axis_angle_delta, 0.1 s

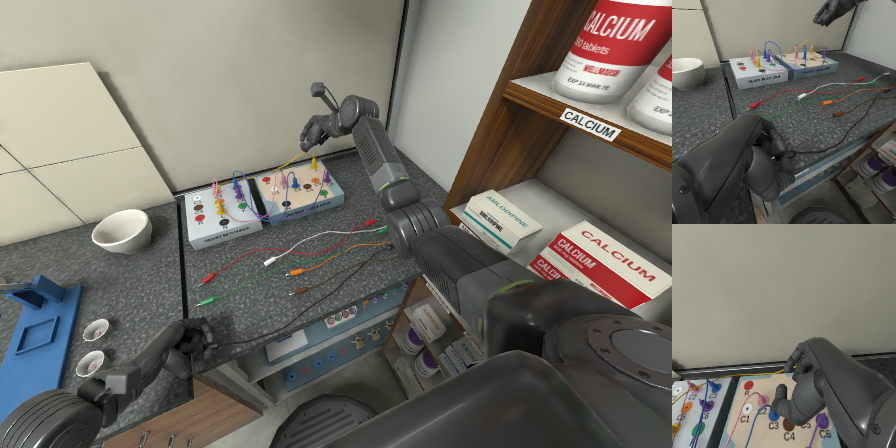R 723 -182 174, 18 66 -73, 97 -26 0, 10, tips 17 29 107, 18 64 108, 7 43 74, -10 40 66, -22 39 59. L 301 132 40, -6 -62 -78, -99 11 0, 2, tips 18 -34 106, 19 -57 108, 7 -45 63, -10 -43 57, -22 -42 52. Base. Camera 65 -29 572, 62 -25 -74, -37 -93 0

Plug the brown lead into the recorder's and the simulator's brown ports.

right position: 0.0 0.0 0.0; gripper: 1.0; thumb: 0.0 0.1 0.0; index: 0.0 0.0 0.0; middle: 0.0 0.0 0.0; ring: 0.0 0.0 -0.1; little: 0.0 0.0 0.0
left position: 0.9 0.6 -2.2; rotation: -0.01 0.01 1.00 4.0; gripper: 0.0; thumb: 0.0 -0.4 -0.2; index: 0.1 0.4 -0.2; middle: 0.0 0.0 0.0; ring: -0.1 0.0 0.0; little: 0.0 0.0 0.0
base: 0.0 0.0 0.0
